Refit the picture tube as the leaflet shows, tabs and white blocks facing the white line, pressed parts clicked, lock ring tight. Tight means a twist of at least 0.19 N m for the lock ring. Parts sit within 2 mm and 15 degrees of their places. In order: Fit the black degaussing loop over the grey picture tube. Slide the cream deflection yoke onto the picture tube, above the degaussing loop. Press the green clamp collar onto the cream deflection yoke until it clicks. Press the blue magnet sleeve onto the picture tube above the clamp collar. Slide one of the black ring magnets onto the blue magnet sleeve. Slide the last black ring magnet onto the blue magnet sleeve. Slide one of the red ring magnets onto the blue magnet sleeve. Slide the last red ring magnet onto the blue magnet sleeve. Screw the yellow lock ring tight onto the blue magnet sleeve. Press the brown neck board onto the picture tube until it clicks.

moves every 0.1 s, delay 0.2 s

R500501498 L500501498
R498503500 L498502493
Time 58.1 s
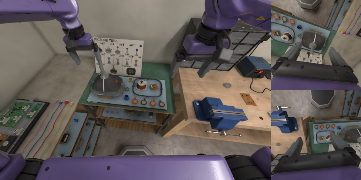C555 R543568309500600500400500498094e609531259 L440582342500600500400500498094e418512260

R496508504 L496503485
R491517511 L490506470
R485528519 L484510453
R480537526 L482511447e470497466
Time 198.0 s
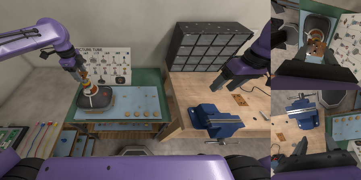C555 R583582305500600500400500494060e629564246 L425598336500600500498500600055e381540265

hold
hold
L500502500
L500505500
L500507500
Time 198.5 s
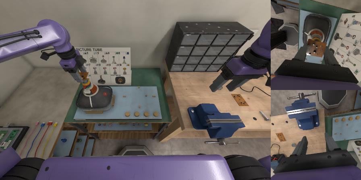C555 R583582305500600500400500494060e629564246 L425599336500600500498500600055e381540265

L500508500
L500510500
L500512500
L500512500
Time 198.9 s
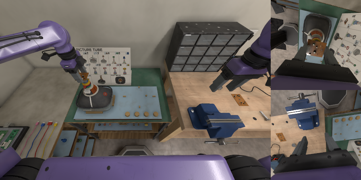C555 R583582305500600500400500494060e629564246 L425600337500600501498499600055e381541266

hold
L500508500
L500505500
L500501500
L500498500
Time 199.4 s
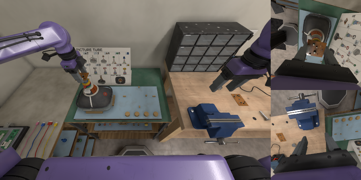C555 R583582306500600500400500494060e629564247 L425600337500600501498499600055e381541266

L500497500
hold
hold
hold
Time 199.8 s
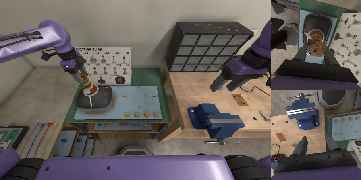C555 R583582305500600500400500494060e629564246 L425600336500600500498500600055e381540265

L500498500
L500500500500500500517
hold
hold
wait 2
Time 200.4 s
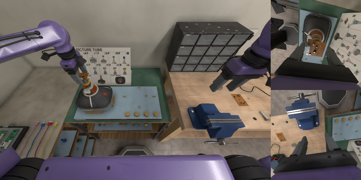C555 R583582305500600500400500494060e629564246 L425600337500600500498500600072e381540265

hold
hold
L500494499500500500508
L500486499
L500470497e503492495
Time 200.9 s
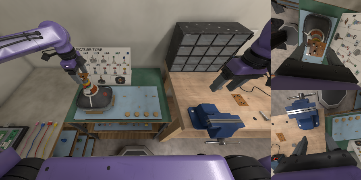C555 R583582305500600500400500494060e629564246 L425600336500600500498500600073e381540265

L499457492500499500514e503488490
L495450477500496500500e497487477
L492451461500492500500e489491466
L489460448500489500500e479504461
